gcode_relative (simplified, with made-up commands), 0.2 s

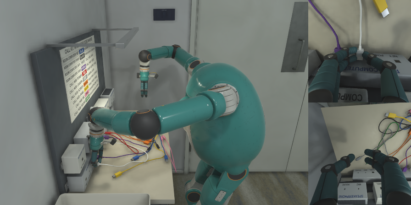R 362 -313 183, 4 0 -100, 0 100 0, 23, tips 0 -20 146, 12 19 146, -12 19 147. L 555 196 47, 13 -4 -99, 1 100 -3, 10, tips 0 14 144, 12 -13 146, -12 -13 146. Base. Camera 284 1058 682, 1 -93 -38, -100 -1 -1

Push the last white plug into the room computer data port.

T1 G91 G1 X0.0 Y0.0 Z0.0 A0.0 B0.0 C0.0 S22.5
T2 G91 G1 X0.0 Y0.0 Z0.0 A0.0 B0.0 C0.0 S0.0
T2 M100 (thumb) 0.0 33.1 19.4
T2 M100 (index) 0.0 -24.3 13.3
T2 M100 (middle) 0.0 -26.5 14.5
